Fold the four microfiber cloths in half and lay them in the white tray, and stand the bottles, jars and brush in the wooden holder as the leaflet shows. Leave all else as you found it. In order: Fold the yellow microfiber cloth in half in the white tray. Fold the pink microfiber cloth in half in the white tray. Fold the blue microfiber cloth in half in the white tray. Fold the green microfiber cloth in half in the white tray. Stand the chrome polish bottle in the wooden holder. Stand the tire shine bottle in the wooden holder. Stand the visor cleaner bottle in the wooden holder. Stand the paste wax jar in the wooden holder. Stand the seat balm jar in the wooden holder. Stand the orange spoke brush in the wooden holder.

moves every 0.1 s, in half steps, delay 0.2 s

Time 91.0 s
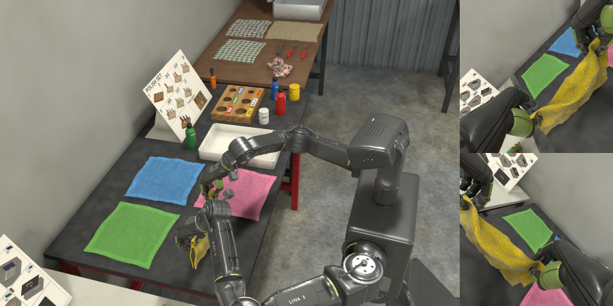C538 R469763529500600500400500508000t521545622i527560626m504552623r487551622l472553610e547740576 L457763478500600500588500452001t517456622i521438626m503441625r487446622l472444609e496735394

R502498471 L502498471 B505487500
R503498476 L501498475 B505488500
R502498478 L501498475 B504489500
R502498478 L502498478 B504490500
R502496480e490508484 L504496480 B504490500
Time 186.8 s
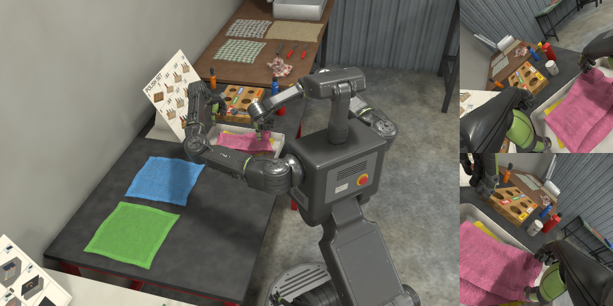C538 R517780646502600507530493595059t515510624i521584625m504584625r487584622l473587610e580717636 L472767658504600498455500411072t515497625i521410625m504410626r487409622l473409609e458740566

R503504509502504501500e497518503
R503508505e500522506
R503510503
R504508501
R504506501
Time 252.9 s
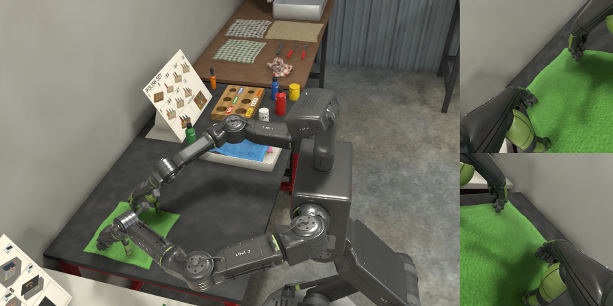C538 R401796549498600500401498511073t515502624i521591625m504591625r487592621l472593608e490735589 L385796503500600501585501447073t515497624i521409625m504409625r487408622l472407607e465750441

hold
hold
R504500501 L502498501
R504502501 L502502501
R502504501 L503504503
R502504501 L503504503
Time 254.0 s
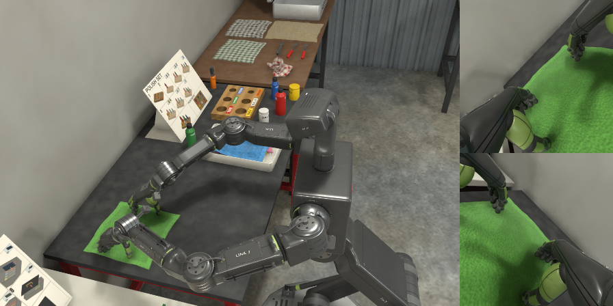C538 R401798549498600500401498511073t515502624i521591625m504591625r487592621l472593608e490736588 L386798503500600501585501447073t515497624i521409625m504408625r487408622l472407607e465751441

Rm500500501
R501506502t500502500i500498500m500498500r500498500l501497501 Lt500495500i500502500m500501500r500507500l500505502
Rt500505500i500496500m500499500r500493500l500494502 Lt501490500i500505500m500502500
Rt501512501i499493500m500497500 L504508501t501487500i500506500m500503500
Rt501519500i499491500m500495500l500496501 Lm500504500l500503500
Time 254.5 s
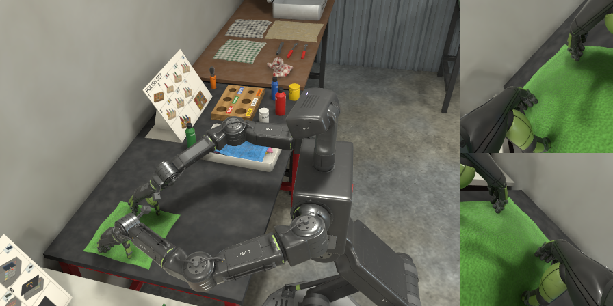C538 R401798549498600501401498511073t515502624i521589625m504591625r487590621l473591609e490737588 L386798503499600501585501447072t515496624i521410625m504409625r487413622l472410609e465751441

Rt501523499i499490500m500494500r500498500l500498500 L502506499t501485500i500507500m500506500r500502500l500503500
R501504502t501524499i500491500m500494500r500498500l500498500 Lt501487500r500503500l500503500
R499504502499500502500t501523498i500492500m500493500r500495500l500496500 L500508500t501482499i500509500m500508500r500503500l500503500
Rt501515498i500494499m500493499r500493500l500493500 Lt501486499r500504500l500503500
Rt501509498i500497499l500495500 Lt501483498i500508500m500507500r500504500l500503500
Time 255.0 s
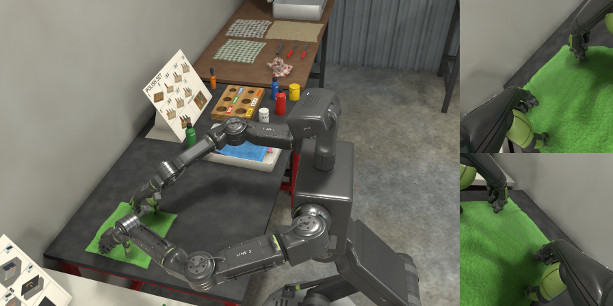C538 R402798548498600501401498510048t515517624i521578626m504584625r487583621l472585610e490737588 L386798503500600500585501447058t515488624i521417625m504413625r487417622l472415609e465751442

Rt501499500i500502500m500499500r500499500l500499500 L502506499t501488499i500507500m500507500r500505500l500504500
Rt500492501i500506501m500502501r500503500l500504500 L502506499t501493499i500505500r500505500l500505500
Rt500490501i500507501m500503501r500505500l500505500 Lt500499500i500505500m500506500r500506500l500506500
Rt500489501i501507500 Lt500502501r500505500l500505500
Rt500488501i501505500 Lt500502501i500503500
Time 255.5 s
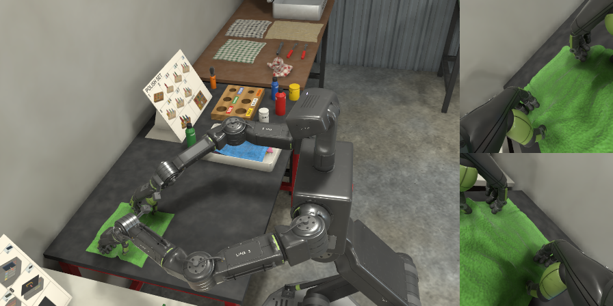C538 R401798549498600501401498510046t515519624i521579626m504581625r487581621l472583610e490736588 L385798503499600501585501447040t515476623i521422626m504419625r487424622l472422609e465751441

Rt500488501 L505508497r500503500l500502500
Rt500487500i500501500 Lt500502500m500503500l500502500
R506506502t500487500i500499500 Lm500503500r500502500l500502500
Rt500487500 Lt500503500
Rt500499500m500499500r500495500l500495500 Lr500500499
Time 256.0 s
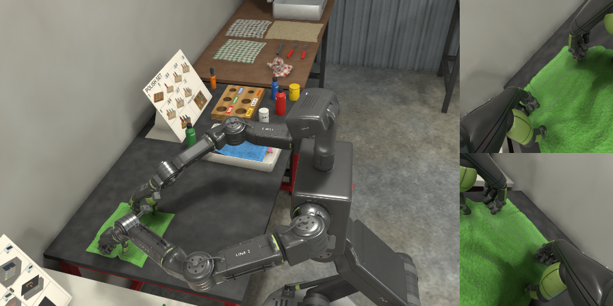C538 R401798549497600500401497511054t515514624i521583626m504582625r487583621l472585610e490736588 L385798504499600501585501447039t515476624i521423626m504422625r487429622l472427609e465751441

Rt500506500i499497500m500498500 Lt500506501i500500499m500501500r500496500l500496500
Rt500512499i499495500m500497500 Lt500509501i500498500m500498500r500491500l500492500
Rt500513498i500494499m500496499r500498500 L506506495t500510501i500497500r500490500l500490500
Rt501510499r500497500l500498500 Lt500511500i500497500m500498500
Rt501507500i500498500m500497500r500497500l500497500 Lt500512500r500497500
Rt500505500r500496500l500496500 Lt500511500i500498500
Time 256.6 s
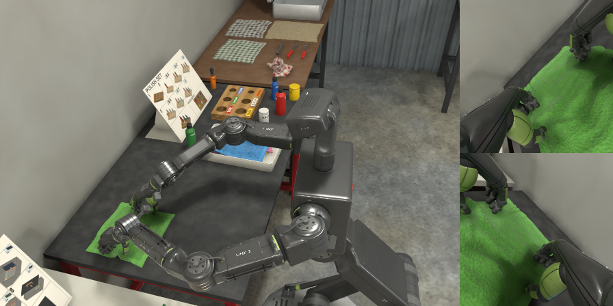C538 R402798548498600500401498510045t515519624i521578625m504579625r487578621l472580610e490736588 L385798503499600501585501447044t515480624i521421625m504420625r487420622l472418609e465751441

Rt500504500 L502508499t500509500
Rt500503500 Lt500498500i500501500m500501500r500506500l500506500
R501504502t500501500i500501500r500502500l500502500 Lt500490500i500505500m500502500
Rt500498500m500501500r500504500l500504500 Lt501483498i500508499m500504499
Rt500497500r500505500l501505500 Lt501478497i500510499m500505499
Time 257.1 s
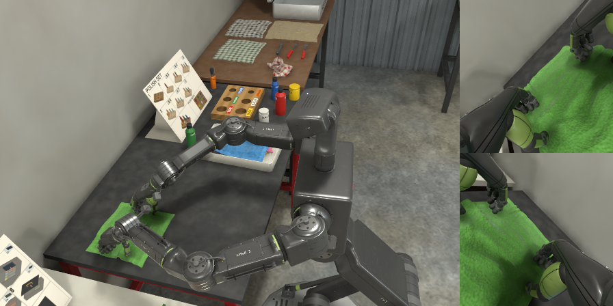C538 R402798548498600500401498510044t515518624i521577625m504577625r487574621l472576610e490736588 L385798503499600501585501447051t515486624i521420625m504420625r487421622l472420609e465751442

Rt500499500i500498500m500499500r500501500l501501500 Lt501479496i500510499m500506499r500501500l500501500
Ri500498500m500498500 Lt501485497i499509499m500506500r500504500l500503500
Rt500504500m500499500r500494500l500494500 Li499509499m500506500r500505500l500505500
Rt501512498i500495499m500498499 Lt500500501i500507499r500506500l501506500
Rt501520497i500491499m500496499 L506508495t500504502i500505500r500505500l501505500
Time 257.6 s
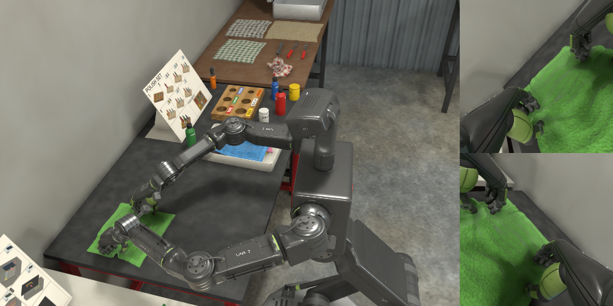C538 R401798549498600500401498510044t515517624i521576625m504577625r487577621l473579610e490736588 L385799504499600501585501447022t516464621i521427625m504426624r487427622l472424609e465751442

R501504502t502522496i500490499m500495499 L506508495t499506502i500503500r500504500l500504500
Ri500492499m500495500r500498500l500498500 Lt499506502
R501504502t501507498m500495500r500495500l500495500 Lt499506502i500502500m500501501r500502500l500502500
Rt499499501r500494500l500494500 L506510495
Rt499494502i500498500 Lt500505501
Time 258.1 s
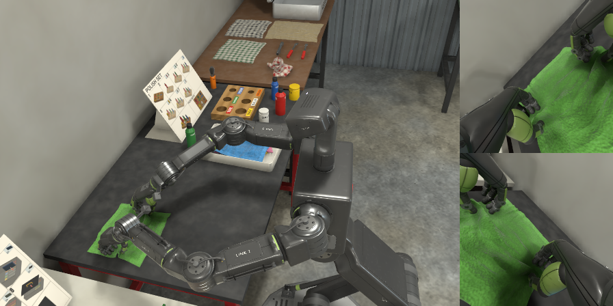C538 R401798549497600501401497510017t517538621i521568625m504572624r487571621l473574610e490737588 L385799504499600501585502447023t516467623i521429625m504428624r487433622l472431609e465751441

R504504501t499493502i500499500m500498500r500497500l500497500 L506508495m500501500r500501500l500501500
R504506501t499494502r500498500l500498500
Rt499494502i500500501 Lt500504501
Ri500501501 Lt500504501
Rt499494502
Rt499492501i500503500m500500501r500503500l500503500 Lt500506501i500501500m500501500r500497500l500497500
Rt499490501i500504500m500501500r500506500l500506500 Lt500508501i501500500m500500501r500494500l500494500
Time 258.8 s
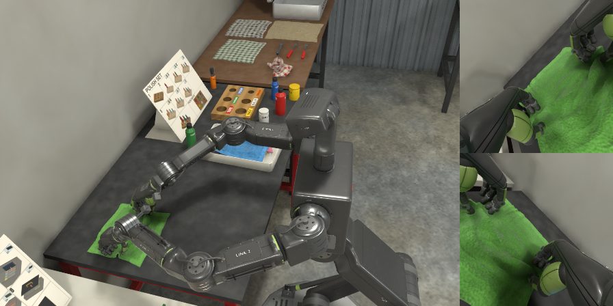C538 R401798549497600501401497510020t516533623i521567625m504570625r487565621l472567610e490737588 L385798504499600501585502447026t515469623i521429625m504428625r487435622l472432609e465751441

Rt499489501m500502500r500507500l500507500 Li500499500r500493500l500494500
R506506502t500489502i500504501m500502500 Lt499509501
Rt500488502i500504501 Lt499508501r500498500
Rt500497501i500501500r500495500l500495499 Lt500500501i500501500m500501500r500506500l500505500
Rt500503500i500498500m500499500 Lt500493499i500504499m500503499r500506500
Rt500507499i500496499m500498500 Lt501488498i500507499m500504499
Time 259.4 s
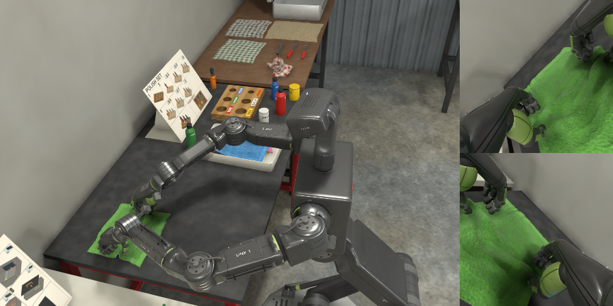C538 R401798549497600501401497510027t515528623i521570625m504571625r487572622l472574610e490737588 L385798504499600501585502447032t515475624i521428625m504428626r487428622l472426609e465751441

Rt501508498i500495499l500498500 Lt501486497i500508499m500505499
Rt501513496i500492498m500495499r500499500 Lt502483496i500507499m500506499
Rt502515496i500492498m500495499r500499500l500499500 Lt501487496i500507499m500507499r500502500l500502500
Rl500499500 Lt501491497i500507498m500507498r500503500l500503500
Rt500507499i499493499m500496500r500498500l500498500 Li500506498m500507499r500504500l500504500
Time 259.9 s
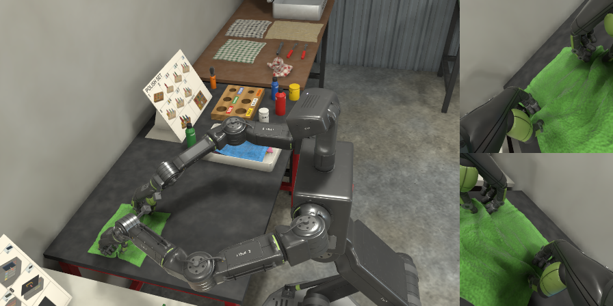C538 R401798549497600500401497510015t516537621i521566624m504569624r487566621l472568609e490737588 L385799504499600501585501447012t516460621i521435624m504430625r487434622l472431609e465751441

Rt500504499i499493499m500496499r500497500l500497500 Lt500497499i500506499m500507499
Rt500504499i499492499m500495499 Lt500497499
Rt500505498i500492498m500495499r500497500l500497500 Lm500506499r500501500l500501500
Ri500491498m500496500 Lt500496499i499506498m500506499r500502500l500502500
R506506502m500496500r500497500l500498500 L506508495t500495499m500506499
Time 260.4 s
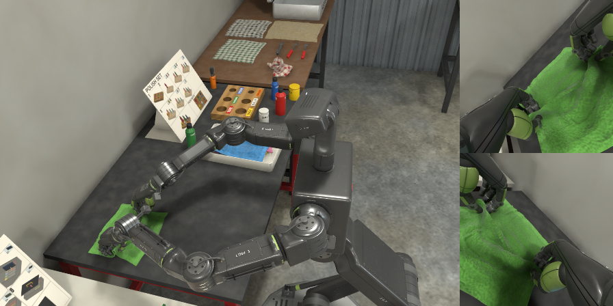C538 R401798549497600501401497510005t517544620i521564625m504565624r487563621l472565609e490737588 L385799504499600501584502447004t517455620i521438624m504434624r487438622l472436609e465751441

Rt500505498l500498500 Lr500502500
Rt500506498i500491498m500496499 Lt500495498i500507498l500502500
Ri500491498r500499500 Lt500495498r500501500
Rr500499500l501499500 L506510495m501506499r500501500
Rt500507498i499490498m500496499r500498500 Li500508498
R506508500i499490497l500499500
Ri499489497m500495499l500499500 Lt500494498r500501500
Rt501508497r500498500l500498500 L507508496m500506498l501501500
hold
Rt501509496m501495498 Li499509497m500506498
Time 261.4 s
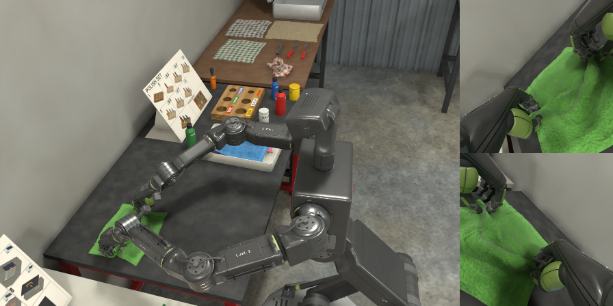C538 R401798549496600500401496510003t516544621i521563625m504563625r487559622l472561609e490737588 L385799504498600501585502447002t517454620i521438625m504436625r488441622l472439609e465751441

L505508497t500494497m500504499r500501500l500501500
Ri500489496
R506508502
hold
R506504500
R506502500i499489497 L506504495
R506496502 L506498495
R506490502 L503492497
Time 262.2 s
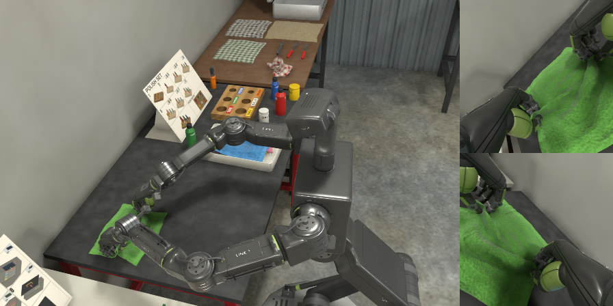C538 R401798549497600501401497511003t516544621i521562625m504562625r487558622l473559609e490737588 L385799504499600501585501447000t517454620i521438625m504441624r488443622l473441609e465751441

R504484501 L503484497t500493498
R504478501 L504478499
R504476501i500490497m500496499l500499500 L504474501
R504474501 L503472503i500510497m500503499r500501500l500501500
R502476501r500499500 L501474502t500493497
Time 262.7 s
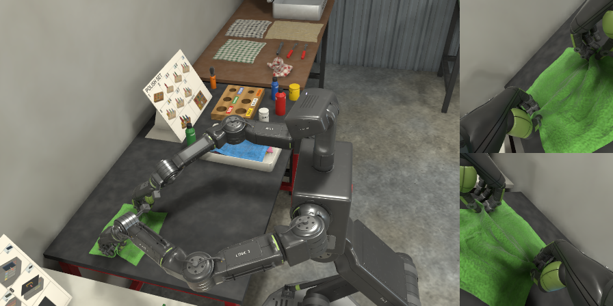C538 R401795549498600501401498510002t516544621i521561625m504561625r487557622l473559609e490734589 L386796503500600500585500447000t517454621i521438625m504441624r488443622l473441609e465750441

R501480502t501510496m500496498 L502482501
R502488501 L502488501t500492497
hold
Li499511497m500503499
hold
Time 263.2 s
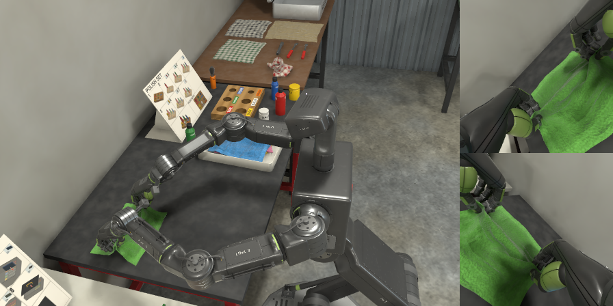C538 R401790549498600501401498511002t516543621i521561625m504560624r487557622l472558609e490732589 L385791503500600500585500447000t517454621i521438625m504441624r488443622l472442609e465748441

Lr500501500l500501500
R504492501 L504492501t500491496m500504499
R504482501 L504480501
R503468503 L502464499i500511496
R506456502501500498500 L504452499501500502500r500501500
R508448500501502498500 L507446498
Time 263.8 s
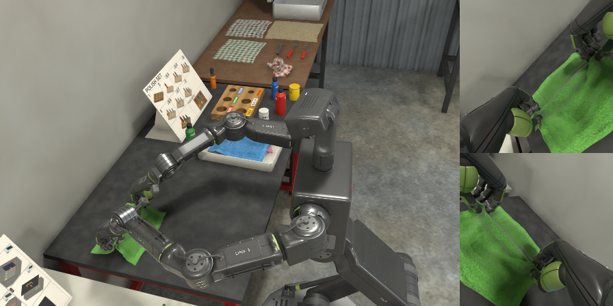C538 R401787549498600501401498511002t516543621i521561625m504560624r487557622l472558609e491731589 L385787503500600500585500447000t517454621i521438625m504442625r488444622l472442609e464746441

R513448498500504500500 L507444496499502502500
R520450496500506500500 L510448495500506500500
R526456491499508498500 L513456491500508500500
R533464489499510498500t501511496 L516464488498510499500
R538474484500512500500 L520472489498512499500l500501500
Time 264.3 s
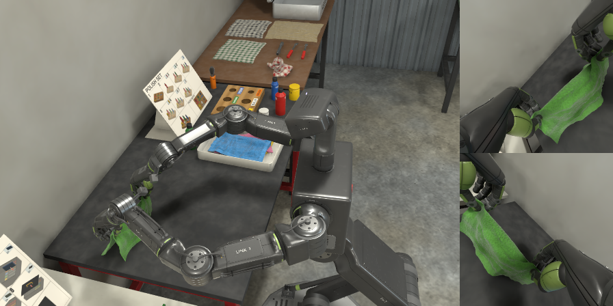C538 R405774547499600500401499515002t516543621i521561625m504560624r487557622l472558609e492723590 L387774502499600501583502444000t517454621i521439625m504442625r488445622l472443609e465741439

R543482482500514500500m500496499 L522480490500514500500
R548490479500514500500i499489497r500499500l500499500 L525490487500516500500e507498477
R549496477500516500500 L525496487500516500500e507500477
R549496475500516500500i499489496m500495498 L525496487500516500500e506504481
R552498474501516498500t501512495i499489496r500498499 L527496487500516500500e506504481
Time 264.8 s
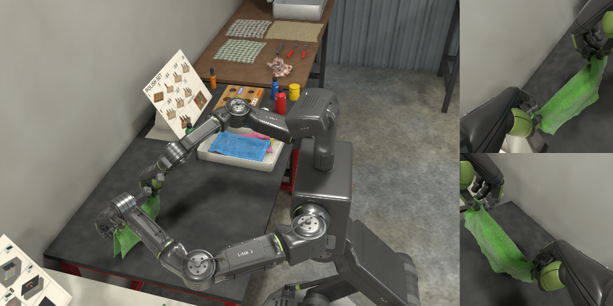C538 R416770541499600500404499528002t516543622i521561626m504560625r487557622l472558609e493718591 L393770498499600501574501433000t517454621i521439625m504442624r488445622l472443609e466740433

R551496476501516498500 L527496487500516500500
R551498476501516498500 L526498489500516500500
R549498475500516500500 L526498489500516500500
R550498473500516500500 L526498489498516499500
R550496473500516500500 L526498489498516499500
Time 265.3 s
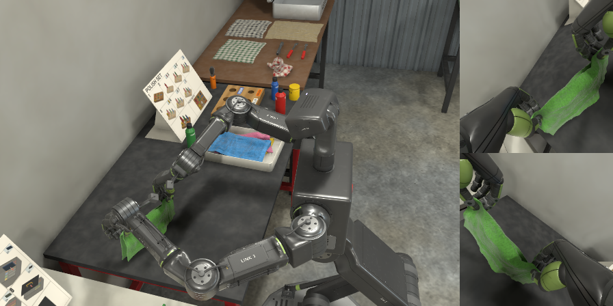C538 R429770534499600500409499542002t515543622i521560626m504560625r487556622l472557609e494714588 L399770495499600501563501423000t517454621i522439625m504442624r488445622l472443609e469741427

R550496473501516498500 L528498490500516500500
R548498471501516498500 L528498490500516500500
R548498471500516500500 L528496492500516500500
R550498473500516500500 L528498492500516500500
R548496473500516500500 L528498492498516499500
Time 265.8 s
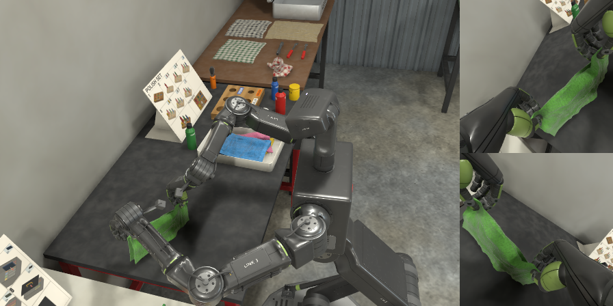C538 R442770526499600501417499555002t515543622i521560626m504560625r487556622l472557609e493712582 L406770492499600500551501414000t518454621i522439625m504442624r488445622l472443609e471743422

R548498471499516498500 L529498492498518499500
R548498471499516498500 L529496492500518500500
R548498471500516500500 L529496492501516498500
R543498473500514500500 L527498493501514498500
R533496481500512500500 L521498494500512500500
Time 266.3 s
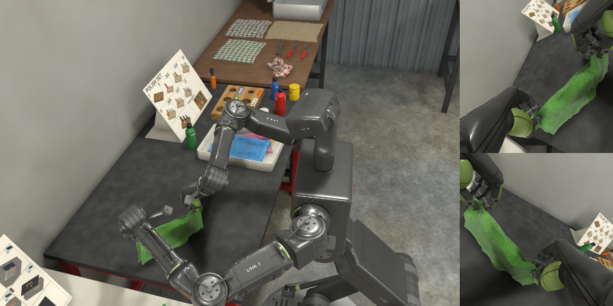C538 R454770517500600500426500567002t515543622i521560626m504560625r487556622l472557609e492710574 L414769489500600500537500407000t518454621i522438625m504442624r488445622l472443609e473744418

R520496489500508500500 L513498498
R509498497
hold
hold
hold
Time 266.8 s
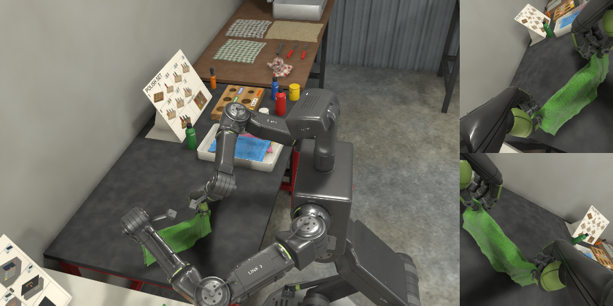C538 R459769514500600500430500572002t514543622i521560626m504560625r487556622l472557609e491710570 L417770488500600500532500405000t518454621i522438625m504442624r488445622l472443609e474744416

R504498501
hold
hold
hold
hold
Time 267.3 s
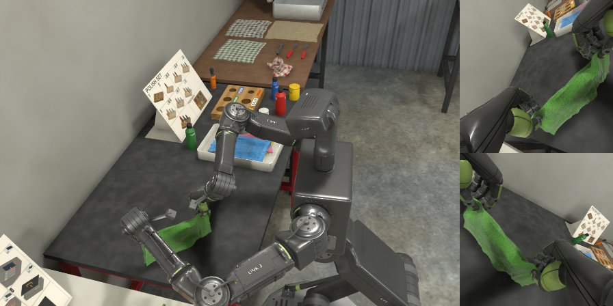C538 R459769514500600500430500572002t514543622i521560626m504560625r487556622l472557609e491710570 L417770488500600500532500405000t518454621i522438625m504442624r488445622l472443609e474744416

hold
hold
hold
hold
hold
hold
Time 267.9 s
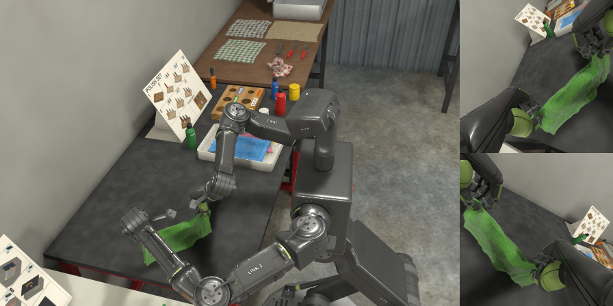C538 R459769514500600500430500572002t514543622i521560626m504560625r487556622l472557609e491710570 L417770488500600500532500405000t518454621i522438625m504442624r488445622l472443609e474744416

hold
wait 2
B500500499
B500500493
B500500483
B500500472
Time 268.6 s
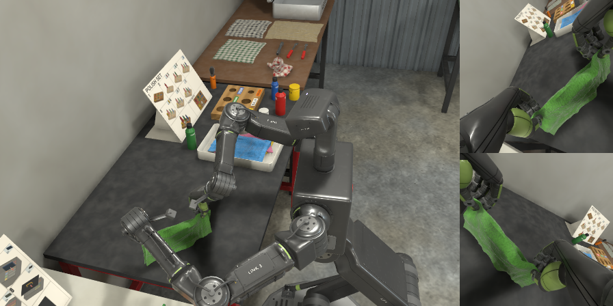C538 R459769515500600500431500572002t514543622i521560626m504560625r487556622l472557609e492710570 L416770489500600500531501405000t518454621i522438625m504442624r488445622l472443609e474744417

B500500462
B500500453
B500500445
B500500438
B500500432
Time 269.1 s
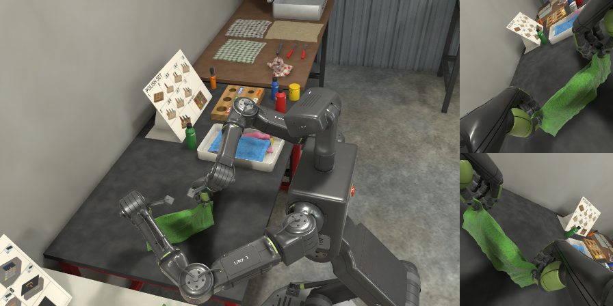C538 R461770531500600500443500582002t514543622i521560626m504560625r487556622l472557609e502710580 L415770512500600500516500401000t518454621i522438625m504442624r488445622l472443609e461744432

B500500427
B500499423
B500499421
B500500421
B500500422
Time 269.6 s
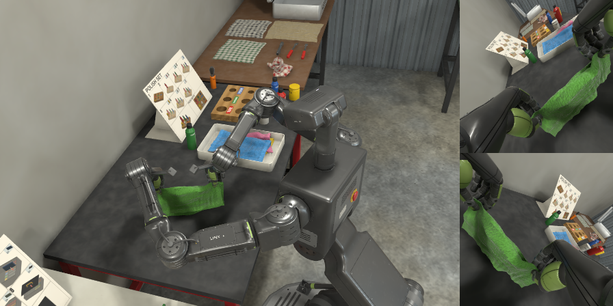C538 R471770558500600500467500595002t513543622i521560625m504561625r487556622l472557609e524710595 L422770553500600500488500401000t518454621i522438625m504443624r488445622l472443609e443744463

B500500424
B500500427
B500500432
B500500438
Rl500499500 B500500446
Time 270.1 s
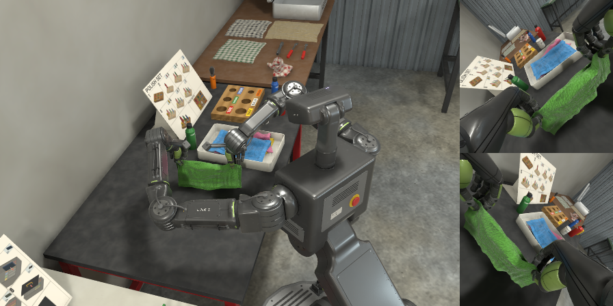C538 R488769582500600500495500600002t513543622i521560625m504561625r487556622l472557609e550710602 L440770591500600500461500408000t518454621i522438625m504443624r488445622l472443609e435744499

B500500454
B500500464
Rm500494498 B500500474
B500500484
B501499494
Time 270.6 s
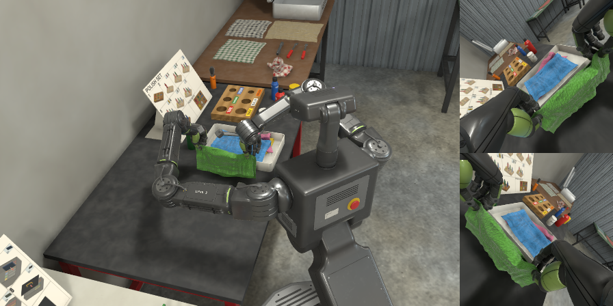C538 R501769593500600500511500599002t513543622i521560625m504561625r487556622l472556609e565710603 L455770610500600500447500415000t518454621i522438625m504443624r488445622l472443609e435744520

Ri500489496 B508492499
B519481501
B528471501
Rt504513495 B531467500
B529470499
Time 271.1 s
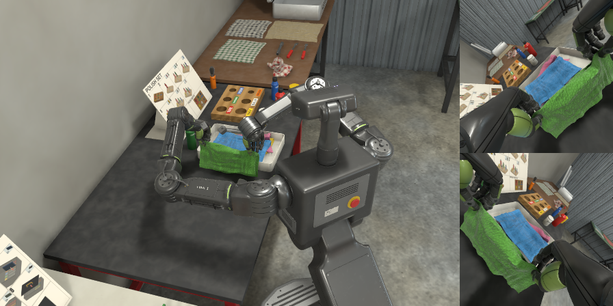C538 R505769602500600501512499599002t513543622i522560625m504561625r487556622l472556609e570710613 L459769619500600501446501416000t518454621i522438625m504443624r488445622l472443609e439744531

B520479500
hold
hold
hold
hold
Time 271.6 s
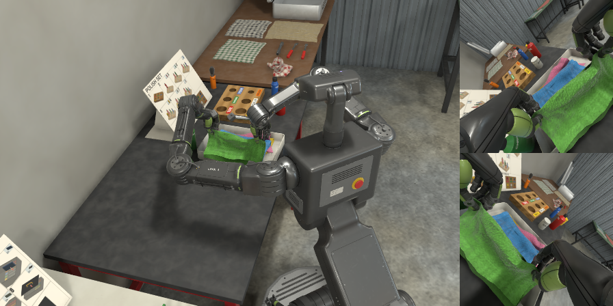C538 R510769615500600500512500599002t513543622i522559625m504561626r487556622l472556609e573710624 L464769632500600500446500416000t518454621i521438625m504443624r488445622l472443609e443744541

hold
hold
hold
hold
hold
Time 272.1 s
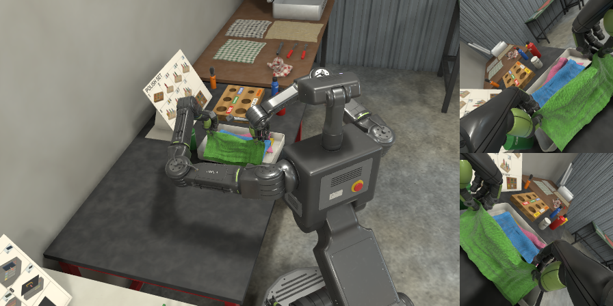C538 R510770616500600500513500599002t513543622i522559625m504561626r487556622l472556609e574710624 L464770633500600500446500416000t518454621i521438625m504443624r488445622l472443609e443744542

hold
hold
hold
hold
hold
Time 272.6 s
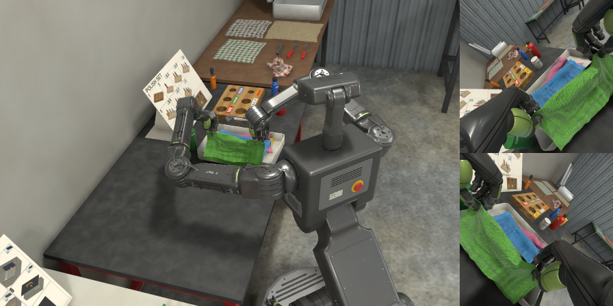C538 R510769615500600500512500599002t513543622i522559625m504561626r487556622l472556609e573710624 L463770632500600500446500416000t518454621i521438625m504443624r488445622l472443609e443744542

hold
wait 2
R505502506 L505502506
R509508513 L509506513
R511514520 L511512520
R513516525 L513516525
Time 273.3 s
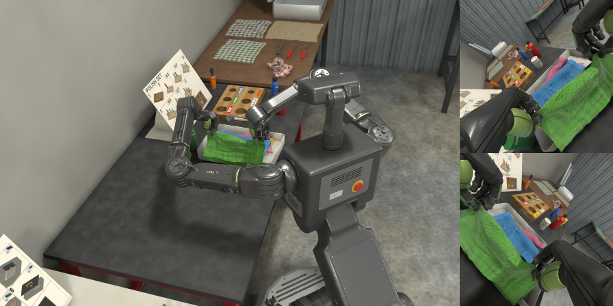C538 R510770616500600500512500599002t513543622i522559625m504561626r487556622l472556609e574710625 L464771633500600500446500416000t518454621i521438625m504443624r488445622l472443609e444745543

R515518527 L513518527
R513518527 L513518527
R513518525 L513518527
R515518527 L513518527
R515518527 L513518527
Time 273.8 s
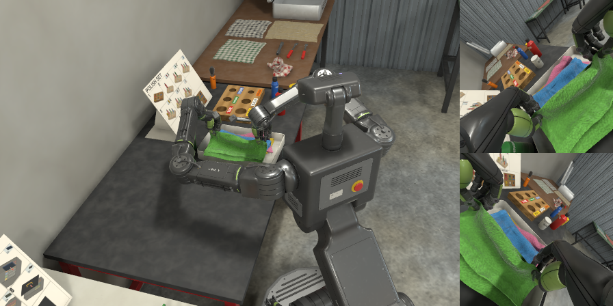C538 R513776624500600500512500599002t513543622i522559625m504561626r487556622l472556609e578713629 L467776641500600500446500416000t518454621i521438625m504443624r488445622l472443609e446747549

R513516527 L512516529
R513516527 L512516529
R513516527 L513516527
R515518527 L513516527
R513518527 L513516527
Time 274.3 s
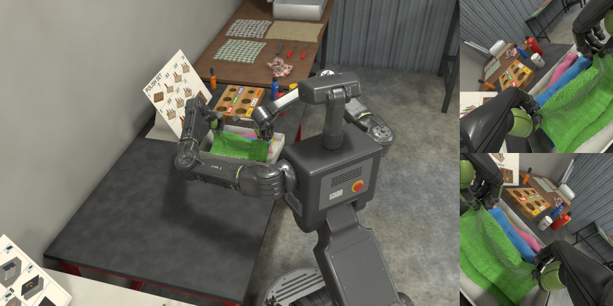C538 R516781631500600500512500599002t513543622i522559625m504561626r487556622l472556609e583716632 L470781648500600500446500416000t518454621i521438625m504443624r488445622l472443609e450749556

R513518527 L512518529
R513516527 L511516526
R512514522 L511512520
R510508516 L508508515
R507502506 L504504507
